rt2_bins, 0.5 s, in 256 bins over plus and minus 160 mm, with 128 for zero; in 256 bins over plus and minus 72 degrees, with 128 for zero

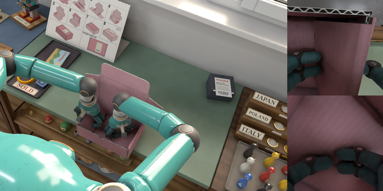R 466 -47 758, 0 1 -100, -69 72 0, 5, tips 0 -12 125, 12 10 126, -12 10 126. L 446 81 788, 3 0 -100, 0 100 0, 41, tips 0 30 129, 12 -28 130, -12 -28 131. Base. Camera -152 -328 1861, 61 20 -77, 44 -89 11

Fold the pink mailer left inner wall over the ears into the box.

0 128 128 128 128 128 128 229 128 128 128 128 128 128 128 128 128 125 134 128 128 108 127 214 128 123 127 128 133 127 128 133 127 128 128 128
